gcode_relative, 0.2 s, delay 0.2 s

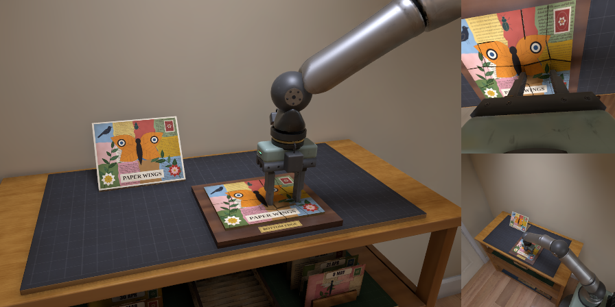R 621 -97 45, 0 0 -100, -100 4 0, 50. Base. Camera 942 545 449, -28 -87 -40, -95 30 1

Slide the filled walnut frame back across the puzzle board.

G91 G1 X0.1 Y0.0 Z1.9 A0.0 B0.0 C0.0 S63.2
